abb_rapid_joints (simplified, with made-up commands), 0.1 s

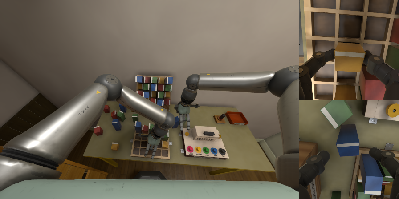R joints 97 37 -118 101 -66 0 -34, 514 -213 153, 0 0 -100, -99 -12 0, 60, tips 0 -39 145, 23 102 129, 0 38 146, -23 103 129. L joints 86 -9 -123 97 -71 -5 13, 361 -1 64, 2 24 -97, 100 -6 0, 34, tips 0 27 144, 23 -79 145, 0 -25 146, -23 -89 140. Torso joints 850. Base. Camera 134 -2 769, 66 0 -75, 1 -100 0
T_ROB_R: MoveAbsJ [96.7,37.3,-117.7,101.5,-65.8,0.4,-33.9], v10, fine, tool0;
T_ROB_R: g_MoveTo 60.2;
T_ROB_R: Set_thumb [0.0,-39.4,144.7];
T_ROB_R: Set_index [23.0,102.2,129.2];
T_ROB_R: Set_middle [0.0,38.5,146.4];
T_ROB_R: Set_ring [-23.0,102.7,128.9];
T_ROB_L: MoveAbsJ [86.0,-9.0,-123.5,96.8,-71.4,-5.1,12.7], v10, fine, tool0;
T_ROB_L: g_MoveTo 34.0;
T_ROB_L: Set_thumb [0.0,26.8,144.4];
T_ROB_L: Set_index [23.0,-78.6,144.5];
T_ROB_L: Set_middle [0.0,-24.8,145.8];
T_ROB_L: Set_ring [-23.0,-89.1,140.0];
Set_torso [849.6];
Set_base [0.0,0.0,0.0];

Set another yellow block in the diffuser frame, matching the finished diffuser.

T_ROB_R: g_MoveTo 60.9;
T_ROB_R: Set_thumb [0.0,-40.6,144.7];
T_ROB_R: Set_index [23.0,101.8,129.6];
T_ROB_R: Set_middle [0.0,38.2,146.4];
T_ROB_R: Set_ring [-23.0,102.9,129.0];
T_ROB_L: MoveAbsJ [84.9,-9.3,-124.3,95.5,-70.8,-5.7,12.0], v60, fine, tool0;
T_ROB_L: g_MoveTo 19.0;
T_ROB_L: Set_thumb [0.0,3.2,135.5];
T_ROB_L: Set_index [23.0,-78.2,144.7];
T_ROB_L: Set_middle [0.0,9.2,130.8];
T_ROB_L: Set_ring [-23.0,-89.3,140.0];
Set_base [-0.1,0.0,0.0];
